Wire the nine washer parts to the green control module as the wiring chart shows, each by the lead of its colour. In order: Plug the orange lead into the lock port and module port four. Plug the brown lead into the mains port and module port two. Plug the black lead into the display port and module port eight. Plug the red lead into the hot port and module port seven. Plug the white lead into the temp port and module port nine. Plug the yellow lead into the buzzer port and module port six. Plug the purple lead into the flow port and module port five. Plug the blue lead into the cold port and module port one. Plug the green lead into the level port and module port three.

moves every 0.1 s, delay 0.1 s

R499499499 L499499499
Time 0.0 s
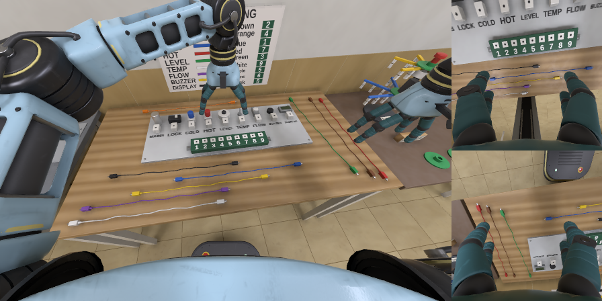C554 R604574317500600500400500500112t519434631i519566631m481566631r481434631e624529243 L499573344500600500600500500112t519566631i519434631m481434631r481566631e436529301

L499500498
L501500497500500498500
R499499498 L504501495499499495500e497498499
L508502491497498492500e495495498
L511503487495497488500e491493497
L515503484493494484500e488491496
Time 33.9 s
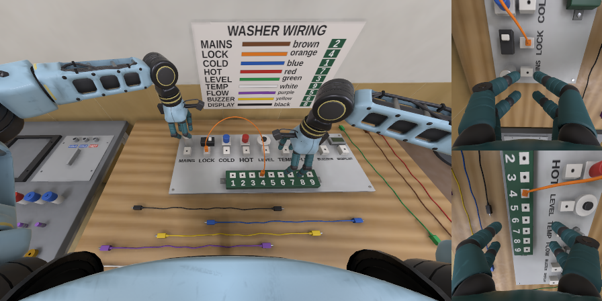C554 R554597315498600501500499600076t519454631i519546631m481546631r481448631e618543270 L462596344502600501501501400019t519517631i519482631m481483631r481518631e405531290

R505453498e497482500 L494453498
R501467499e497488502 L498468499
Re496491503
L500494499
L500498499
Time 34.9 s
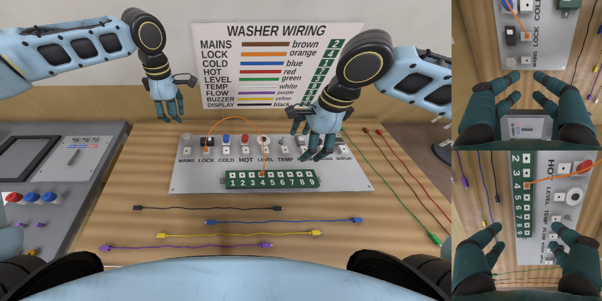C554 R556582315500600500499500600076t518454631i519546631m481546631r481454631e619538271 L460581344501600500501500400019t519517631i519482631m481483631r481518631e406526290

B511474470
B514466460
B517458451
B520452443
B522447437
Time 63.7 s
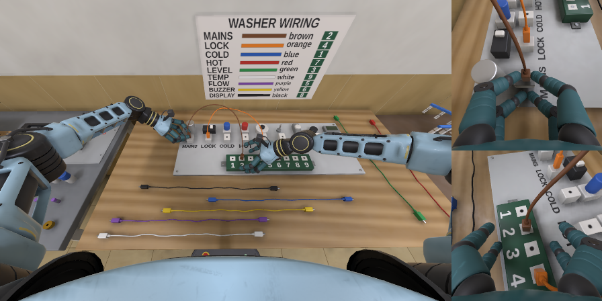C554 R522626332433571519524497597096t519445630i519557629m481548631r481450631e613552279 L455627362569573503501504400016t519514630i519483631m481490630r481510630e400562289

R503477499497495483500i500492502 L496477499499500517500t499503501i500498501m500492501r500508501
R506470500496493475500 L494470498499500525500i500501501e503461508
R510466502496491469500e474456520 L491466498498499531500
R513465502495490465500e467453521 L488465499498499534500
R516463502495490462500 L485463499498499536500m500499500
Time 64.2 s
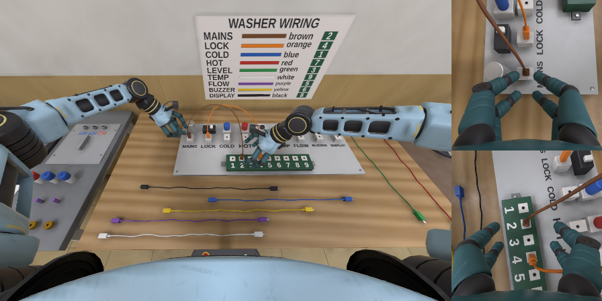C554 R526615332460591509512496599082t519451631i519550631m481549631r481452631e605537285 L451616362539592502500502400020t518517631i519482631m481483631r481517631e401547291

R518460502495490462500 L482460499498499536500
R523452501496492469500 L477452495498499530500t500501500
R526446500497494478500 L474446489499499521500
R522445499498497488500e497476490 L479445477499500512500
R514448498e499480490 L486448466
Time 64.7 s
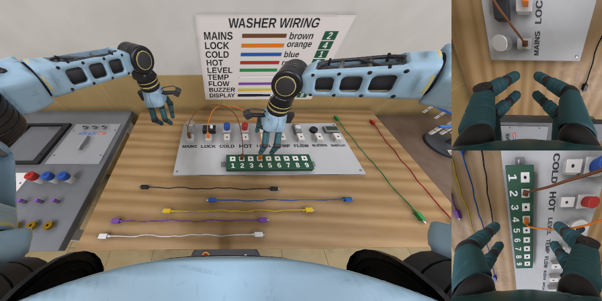C554 R536595333498600501500499600082t519451631i519549631m481549631r481452631e596522286 L441596359502600501501501400020t518518631i519482631m481482631r481518631e404532290

R506455498 L493455461
R502463499 L497463462
R500476499 L500477473
L501489485
hold
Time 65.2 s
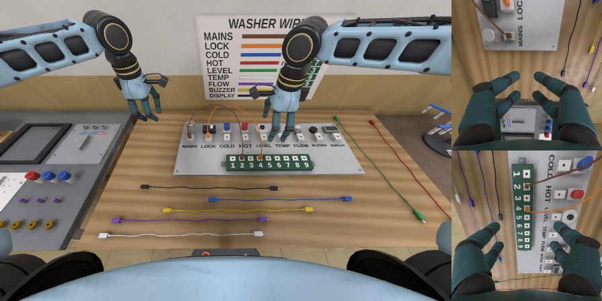C554 R538581333500600501500499600082t519451631i519549631m481549631r481452631e597517284 L439582346500600501500501400021t518518631i519482631m481482631r481518631e396527282

L501499498
hold
hold
R505499487500500496500t500512500i500488500m500489500r500512500 L495499487500500503500e496495493
R509500476500500490500 L489499474500500507500
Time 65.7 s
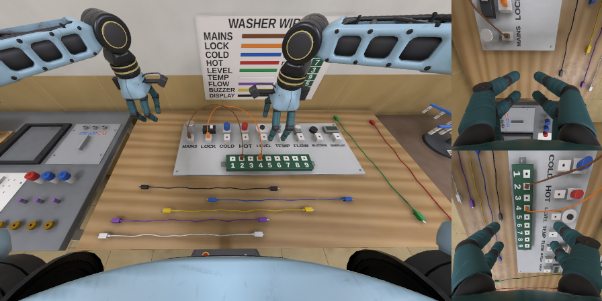C554 R538581332501600500500500600077t519454631i519547631m481547632r481454631e597517283 L439582345499600500500500400021t518518631i519482631m481482631r481518631e396526281

R512501463500500482500t500512500i500488500m500489500r500512500 L483500458500500514500
R513503457500500474500t500512500i500488500m500489500r500512500e482480498 L479501447500501521500
R512507456499501467500t500512500i500488500m500489500r500512500e467477505 L477505442500501530500
R511513459499501463500t500512500i500488500m500488500r500512500e453479512 L477511441499501536500
R509525464499501462500t500512500i500488500m500487500r500512500e442488521 L480521446499501539500
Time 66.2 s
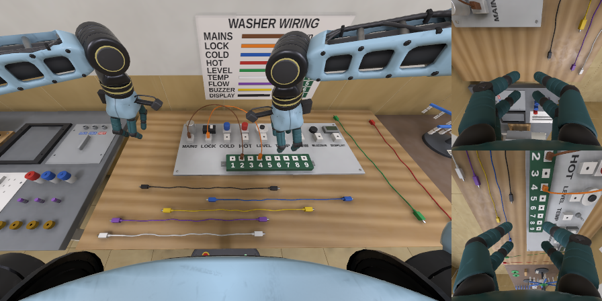C554 R544583316538592500500500600039t519474631i519529631m481530632r481472631e589509283 L430583324467594502499501400021t518518631i519482631m481482631r481518631e390524274

R507538469500501464500t500505500i500489500m500488500r500506500 L484533452499501539500
R505551475500500470500t500504500i500495500m500493500r500506500 L488548461499501534500
R504560481500500478500t500502499i500498499m500496498r500503499 L492560470500501527500e533514540
R503562486500500487500t500508498i500491497m500491496r500511497 L494563478500501517500e528522536
R503558490t500502500i500496499m500495499r500504499 L496560485e519525527
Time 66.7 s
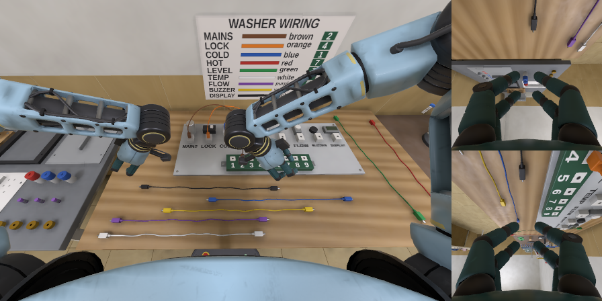C554 R547604305573569499501500600019t519483630i519518630m481517630r481482630e564516295 L423604309428569502497500400021t518518631i519482631m481482631r481518631e401526286

R503549493t500504499i500491498m500491498r500508498 L497551489e511525518
R502538494t500497501i500503501m500504502r500497501e493528512 L499540492e508521512
R501523497e500520508 L500524495
R501511498i500505502e502510504
Rr500497501 L501503499
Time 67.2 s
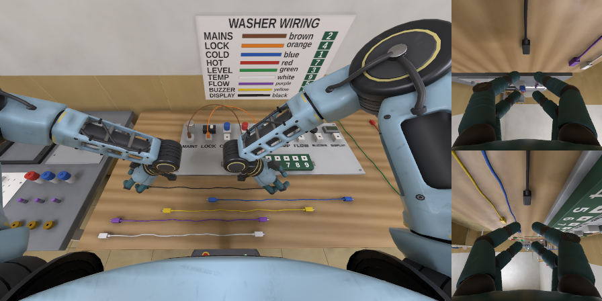C554 R548620304574568499501500600018t519482631i519517630m481517631r481483630e560527300 L422619306426567503497500400021t518518631i519482631m481482631r481518631e405534292

hold
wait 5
R501500499
L501499500
hold
hold
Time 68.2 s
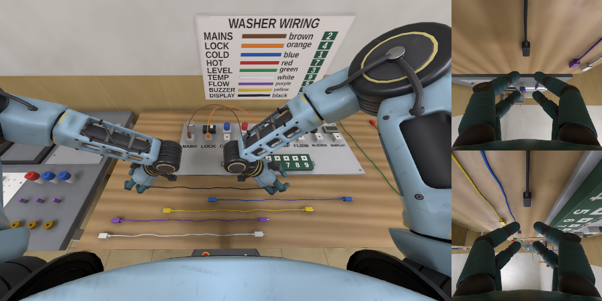C554 R548620304573568499501500600020t519482631i519518631m481518631r481482631e560527300 L422620306427568503497500400021t518518631i519482631m481482631r481518631e405534292

hold
R501509500e503512504 L501509499500499500500
R501519500e505523507 L501519500
R501526500e503529508 L501526500
R501526500e503528507 L501526500500499499500e503521505
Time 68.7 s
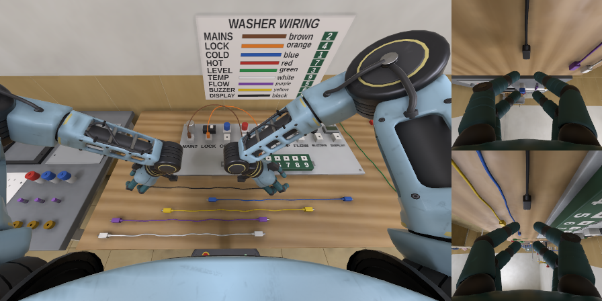C554 R548624304573568499501500600020t519482631i519518631m481518631r481482631e561533302 L422624306426568502497500400021t518518631i519482631m481482631r481518631e407537294

R501523500e503525505 L501523499e500522503
R501518499e504521503 L500517499e498520502
L500510499e500512501
Le499505500
R500501499 L501501499
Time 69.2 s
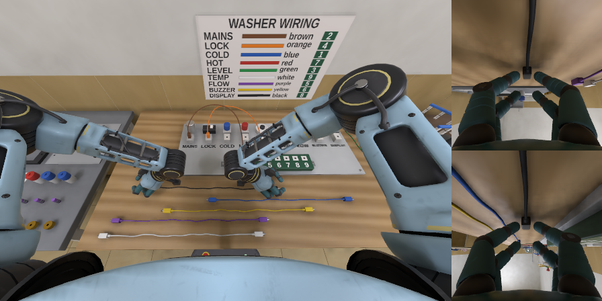C554 R548632304573568499501500600020t519482631i519518631m481518631r481482631e562541304 L422632306427568501498500400021t518518631i519482631m481482631r481518631e406544294

hold
hold
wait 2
Rt500505500i500494500m500495500r500505500 L500499498t500495500i500506500m500505500r500495500
hold
R500500498t500505500i500494500m500495500r500505500 L499500498t500495500i500506500r500495500
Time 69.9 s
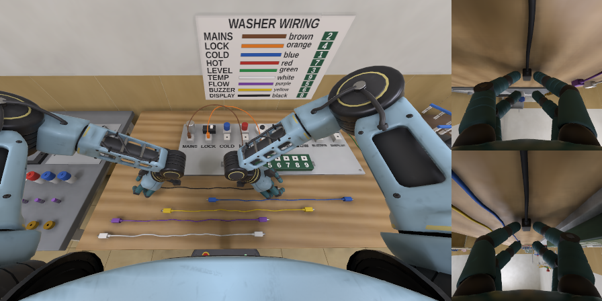C554 R548632304573568499501500600013t519486631i519515631m481515631r481485631e562541304 L422632306427569501498500400013t518515631i519485631m481485631r481515631e406544294

Rt500505500i500494500m500495500r500505500 Lt500495500i500505500m500505500r500495500
Rt500499500i500499499m500495500r500505500 L500500499t500495498i500509496m500507497r500492497
Rt500499500m500495500r500505500 Lt500487494i500522489m500519491r500480490
Rm500495500r500505500 Lt500481489i500531481m500526484r500474483
Rm500495500r500505500 Lt500483491i500527484m500519488r500481488
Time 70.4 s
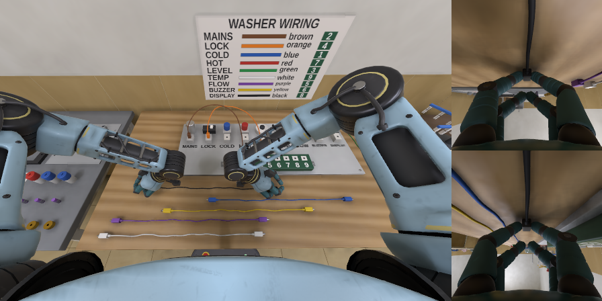C554 R548632304573568499501500600012t519486631i519514631m481508631r481492631e561541304 L422632306427569501498500400008t518512630i519488631m481494628r481505628e406544294

Rt500506498i500492497m500493497r500506497 Lt500483492i500527485m500519489r500481489
Rt500515493i500478490m500481489r500519489 L501500499t500482492i500529483m500520488r500480488
Rt500523488i500467481m500470479r500530479 Lt500481491i500530482m500521487r500479487
R500501500t500524487i500465477m500468476r500532476
hold
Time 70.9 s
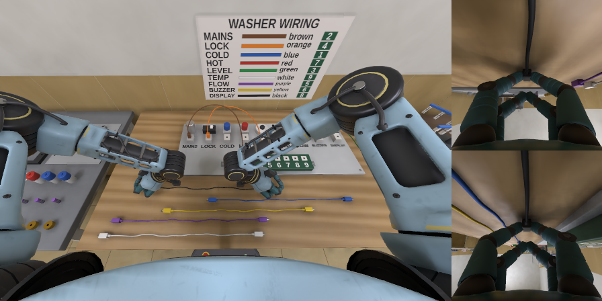C554 R548632304573568499501500600007t519488630i519512631m481505630r481495630e561541304 L422632306427569501498500400008t518512630i519488631m481494628r481505628e406544294

Rr500531477 Li500530483m500521488
R501500499
hold
Lt501482492i500529483m500520488
R501500499500501500500
Lr500480488
hold
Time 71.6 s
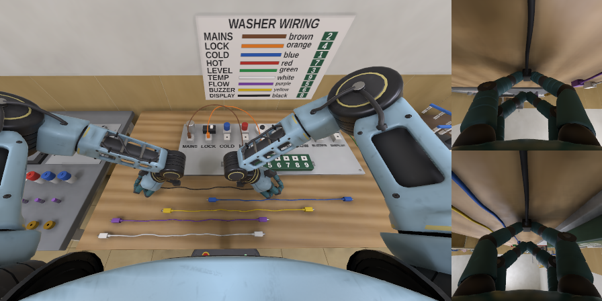C554 R548633304573568499501500600007t519489630i519512631m481505630r481495630e562541304 L422632306427569501498500400008t519512630i519488631m481494628r481505628e406544294

Lt500483493m500490502r500510502
Lm500487504r500512503
Lm500486505r500514505
Lm500486504r500514504
Lm500485503r500515503
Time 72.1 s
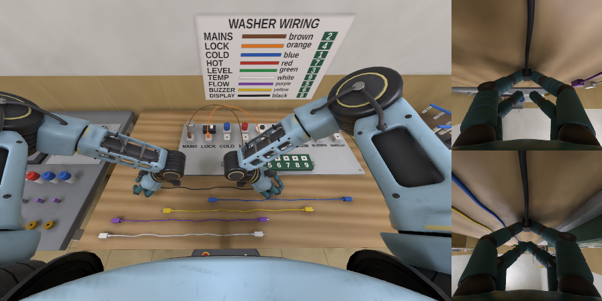C554 R548633304573568499502500600007t519489630i519512631m481505630r481495630e562541304 L422632306427569501498500400008t519512631i519488631m481483632r481516632e406544294

Lm500485502r500515502
Lm500485501r500515501
Lm500485500r500515500
Lm500485500r500515500
Lm500485499r500515499
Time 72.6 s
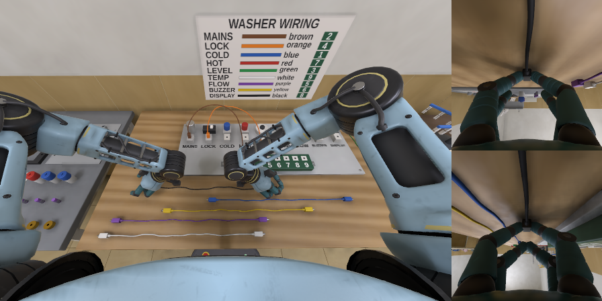C554 R548633304573568499502500600007t519489630i519512631m481505630r481495630e562541304 L422632306427569501498500400008t519512631i519488631m481461634r481538634e406544294

Lm500486498r500515498
Lm500488498r500515497
hold
hold
R501490499 L500491499
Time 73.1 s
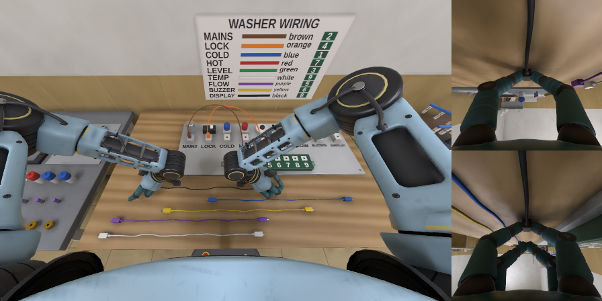C554 R548633304573568499502500600007t519489630i519512631m481505630r481495630e562541304 L422632306427569501498500400008t519512631i519488631m481444633r481557632e406544294

R501479499500500502500 L500479499500500499500
R501463499500500510500 L499463499501499491500
R502452499501500520500 L499452498503498481500
R503447499502500530500 L499448497505496470500e436486432
R502449498504499537500 L501449496508496463500e433503414
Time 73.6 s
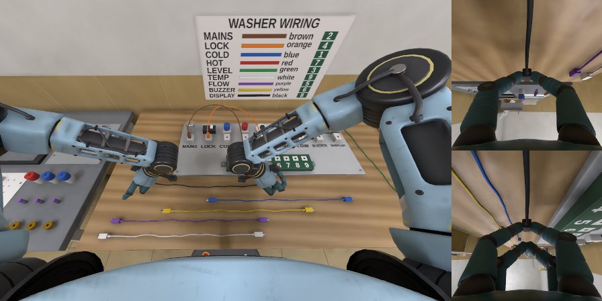C554 R548620304562578499502500600007t519489630i519512631m481505630r481495630e578528298 L422620306438578502500502400008t519512631i519488631m481443632r481559631e392536281

R501455499506498539500 L503456497510496461500e442523409
R500462501507498539500e583499440 L506463499511497461500
R501469505507497539500e577516435 L509469502512497461500
R501473508508497540500e569530430 L514473505512498461500
R502477512508496539500 L519477507512499461500
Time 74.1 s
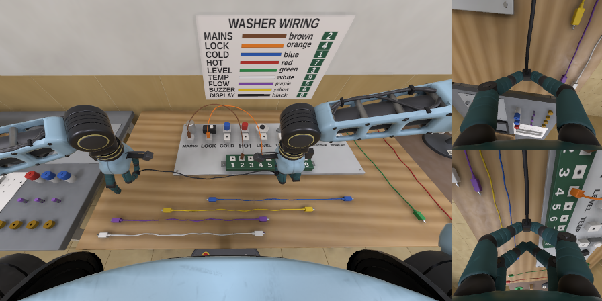C554 R547603305509599509501491600007t519489630i519512631m481505630r481495630e614528272 L426603306491599513509514401008t519512631i519488631m481443632r481559631e373548245

R502479516508495539500 L523479508512500461500
R502481521507494539500 L529481509512501460500
R502482528506493538500 L536482511511501460500
R504483537504493536500 L547483514509501462500
R505485547501494532500 L556485517505501467500
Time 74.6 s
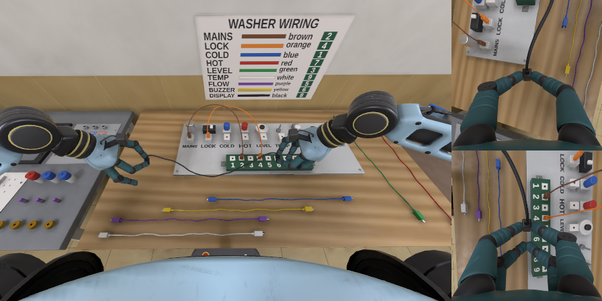C554 R546594314452586516500482598007t519489630i519512631m481505630r481495630e626544251 L439594311546584528519521404008t519512631i519488631m481443632r481559631e373557232

R509490558497497522500 L564489520499500477500
R511495565493499511500 L570494520493500488500
R511498565489500503500 L571498518489500495500
R507499559488500501500 L569499515487500498500
R503498548490501500500 L559499511489500499500
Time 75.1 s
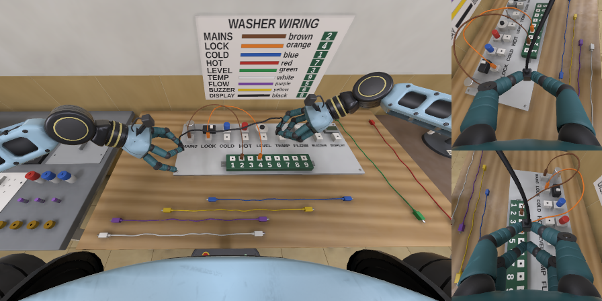C554 R550591339432573506500491600007t519489630i519512631m481505630r481495630e618540269 L468591319565572523523509403008t519512631i519488631m481443632r481559631e377541258

R501499536493501500500 L547499507492500499500
R499499521496500499500t500522488i500465476 L529499503
R498499509498500499500
hold
hold
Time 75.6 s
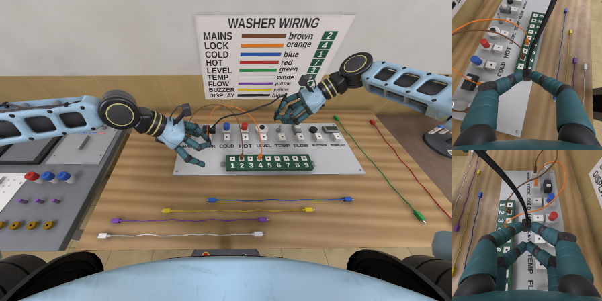C554 R550590352431573500500500600007t519489630i519512631m481505630r481495630e611540279 L483590321566574516523500403008t519512631i519488631m481443632r481559631e384536271

hold
hold
hold
hold
R499499498 L499500499
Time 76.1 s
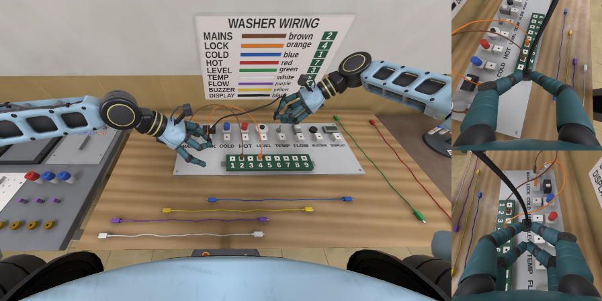C554 R550590352432573500500500600007t519489630i519512631m481505630r481495630e611540279 L483591321566574516523500403008t519512631i519488631m481443632r481559631e384536271

hold
R499500498
hold
hold
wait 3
B501495500
